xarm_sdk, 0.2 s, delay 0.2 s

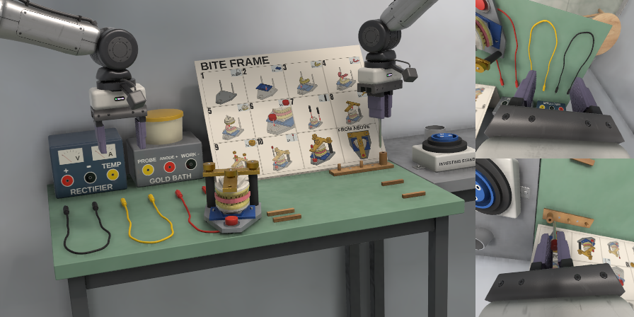R 139 -409 984, -2 2 -100, -37 93 2, 12. L -17 200 1027, 0 1 -100, 0 100 1, 60. Base. Camera -1326 369 1337, 93 -27 -26, -30 -95 -6
right.set_servo_cartesian([138.7, -408.8, 983.9, 178.6, -0.5, -158.4])
right.set_gripper_position(108)
left.set_servo_cartesian([-16.7, 200.2, 1027.5, 179.2, -0.1, 179.9])
left.set_gripper_position(541)
base.move(0.0, 0.0, 0.0)

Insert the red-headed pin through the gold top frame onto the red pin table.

right.set_servo_cartesian([93.8, -324.7, 998.8, 179.1, -0.3, -162.6])
right.set_gripper_position(69)
left.set_servo_cartesian([-17.0, 200.5, 1027.4, 179.1, -0.1, 179.9])
base.move(0.0, 0.1, 0.0)
